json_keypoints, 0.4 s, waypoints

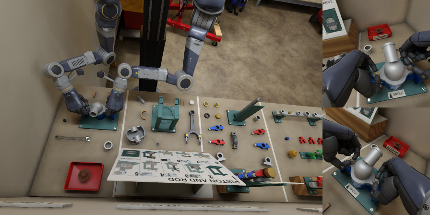R 402 -303 944, -12 34 -93, 95 33 0, 3, tips 17 32 106, 19 58 108, 6 43 73, -10 40 66, -21 39 59. L 403 -211 945, 7 -44 -89, -99 -16 0, 4, tips 18 -31 106, 18 -56 108, 7 -44 74, -10 -40 66, -21 -39 60. Base. Camera 783 -20 1765, -46 10 -88, -3 99 13
{"right": {"points": [416.5, -343.9, 1056.2, 391.0, -307.2, 944.2, 413.0, -299.6, 944.1], "thumb": [17.2, 32.1, 105.6], "index": [18.6, 57.6, 107.6], "middle": [5.8, 43.0, 73.2], "ring": [-9.7, 40.0, 65.8], "little": [-21.5, 38.8, 59.1]}, "left": {"points": [393.7, -158.0, 1051.8, 390.9, -213.3, 944.6, 414.3, -209.5, 944.7], "thumb": [17.6, -31.2, 106.2], "index": [18.5, -56.3, 108.2], "middle": [6.7, -43.5, 73.7], "ring": [-9.6, -40.1, 65.8], "little": [-21.2, -38.8, 59.7]}, "base": [0.0, 0.0, 0.000]}

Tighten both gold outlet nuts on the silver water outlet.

{"right": {"points": [413.8, -344.9, 1055.8, 391.2, -306.8, 943.9, 410.4, -300.9, 943.8], "thumb": [20.6, 57.5, 91.0], "index": [24.0, 34.2, 90.2], "middle": [6.9, 43.1, 68.0], "ring": [-9.6, 40.0, 60.6], "little": [-19.9, 39.9, 53.9]}, "left": {"points": [393.1, -157.3, 1051.8, 390.4, -212.9, 945.0, 410.4, -210.4, 945.1], "thumb": [19.4, -48.1, 98.1], "index": [22.4, -41.9, 97.1], "middle": [6.8, -43.7, 68.9], "ring": [-9.5, -40.0, 61.1], "little": [-20.1, -39.9, 54.9]}, "base": [0.0, -0.1, 0.000]}
